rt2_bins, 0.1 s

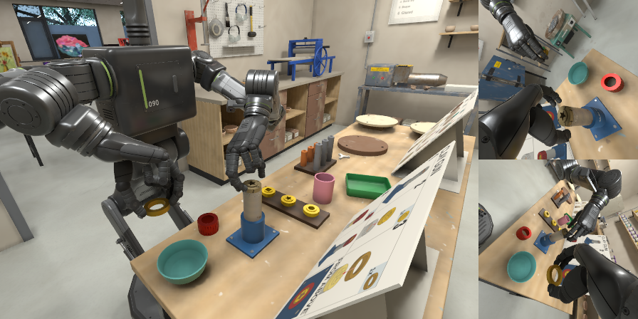R 404 -286 1003, 30 -7 -95, 21 98 0, 38, tips 15 20 124, 23 73 125, 7 72 125, -10 43 56, -22 42 51. L 464 -82 973, 31 -2 -95, 7 100 0, 58, tips 15 -10 124, 24 -83 125, 6 -83 125, -10 -40 66, -21 -39 60. Base. Camera 739 -473 1247, -56 71 -42, 80 60 -4

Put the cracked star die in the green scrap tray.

0 128 128 128 128 128 128 194 128 128 128 128 128 128 128 128 128 128 128 128 128 128 128 127 128 126 128 128 128 124 128 126 128 128 130 128 128 130 128 128 128 128 128 128 128 128 128 128
